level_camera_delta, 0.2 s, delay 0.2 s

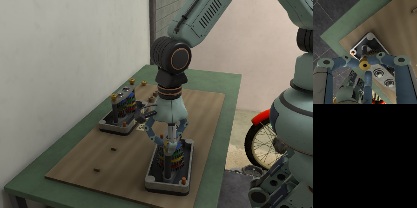R 29 435 615, -1 100 1, -12 -1 99, 28, tips 0 -22 131, 22 2 131, -13 17 131. Base. Camera 1353, 0 45 89, 100 1 0

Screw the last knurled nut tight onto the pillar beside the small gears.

R501461500500500500505t500498501i500509501m493496501 B500500500
